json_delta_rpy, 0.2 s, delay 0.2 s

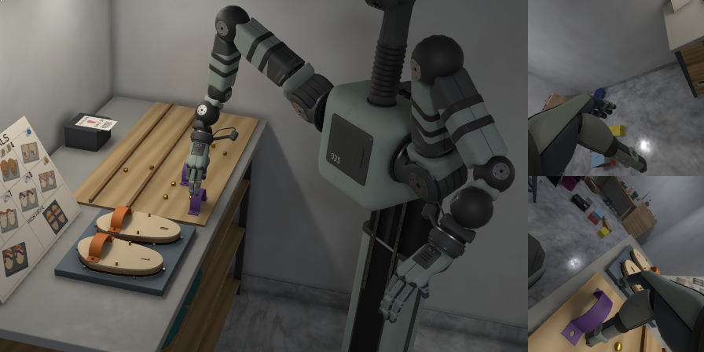R 269 -430 80, 1 1 -100, 70 72 1, 81, tips 13 -9 104, 20 87 105, 5 88 105, -8 34 55. L 327 415 297, -1 -1 -100, -100 -1 1, 81, tips 13 10 103, 18 -89 104, 3 -90 105, -11 -90 102. Base. Camera 1121 1049 1051, -52 -71 -48, -83 54 9

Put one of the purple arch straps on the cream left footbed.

{"right": {"position": {"x": 0.0, "y": 0.0, "z": -20.7}, "grip": 0.96, "thumb": {"thumb_x": 0.1, "thumb_y": -1.1, "thumb_z": -0.6}}}
